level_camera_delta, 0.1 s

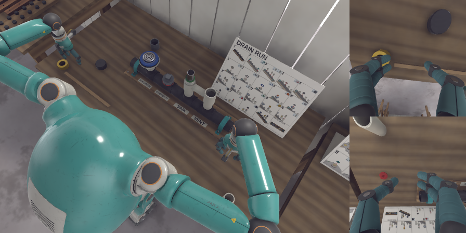R 219 938 314, 0 100 1, -81 -1 59, 40, tips 0 -29 145, 12 28 147, -12 28 147. L -513 1003 837, 1 100 0, 84 -1 -55, 71, tips 0 44 146, 12 -44 147, -12 -44 147. Base. Camera 1101, 0 89 45, 100 -1 0

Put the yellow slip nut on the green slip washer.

R500500500500500500501t500500500i500500500m500500500 L450519516501500500501t500500500i500499500m500499500
